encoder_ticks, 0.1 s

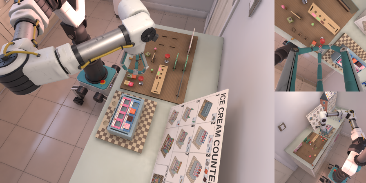R joints 110 55 -97 104 -80 94 -53, 490 -213 982, -1 -1 -100, 21 -98 0, 17, tips 0 -12 197, 15 6 199, -16 6 199. Torso joints 297. Base. Camera 695 -618 1615, -22 43 -88, 92 39 -4
3304,2670,941,3231,1141,3120,1442,17,0,-12,197,15,6,199,-16,6,199,297,0,0,2048

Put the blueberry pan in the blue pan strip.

3310,2717,941,3153,1118,3153,1363,2,0,-12,197,7,4,197,-7,4,197,297,0,0,2048
